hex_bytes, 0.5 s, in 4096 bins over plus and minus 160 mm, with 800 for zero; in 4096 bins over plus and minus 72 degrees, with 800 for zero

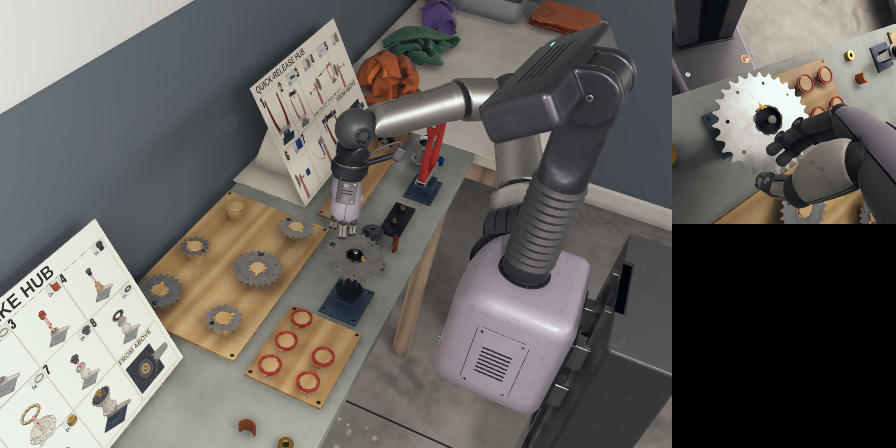R 106 822 947, 5 91 42, -11 42 -90, 15, tips 13 25 105, 20 53 105, 5 53 105, -8 34 55. Base. Camera 1816, 7 66 75, 99 -10 0

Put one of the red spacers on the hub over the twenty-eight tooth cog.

7FD8208847F3806801CE9800800800800800800800800800800800800800800800
